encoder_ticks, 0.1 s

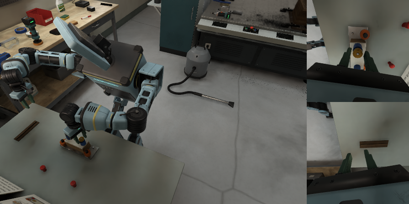R joints 142 69 -95 112 103 -101 -56, 446 -367 172, -1 0 -100, 99 17 -1, 37. L joints 127 17 -88 93 -84 94 -25, 500 31 120, 1 0 -100, 98 -21 1, 37. Torso joints 357. Base. Camera 894 610 994, -65 -27 -71, -39 92 1
3659,2838,966,3324,3216,900,1410,37,3490,2244,1051,3111,1088,3115,1759,37,357,0,0,2048

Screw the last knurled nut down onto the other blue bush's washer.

3655,2838,964,3325,3214,903,1410,37,3490,2244,1045,3111,1089,3109,1819,37,359,0,0,2048
